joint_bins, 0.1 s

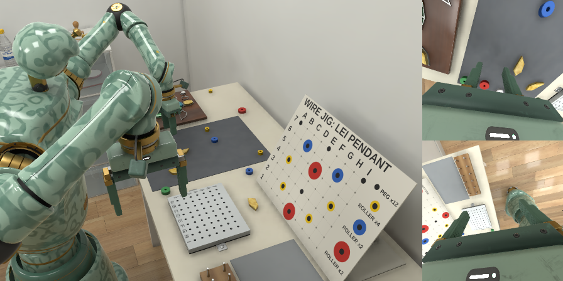R joints 167 68 -116 101 -129 157 -138, 419 -400 314, 0 0 -100, -97 -26 -1, 110. L joints -34 130 43 129 123 -75 -67, 431 236 63, 1 -2 -100, 44 -90 2, 45. Torso joints 191. Base. Camera 505 -966 812, 4 83 -56, 99 -9 -5

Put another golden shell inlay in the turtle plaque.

128 128 128 128 128 128 128 255 119 141 136 120 130 128 127 103 128 128 128 128
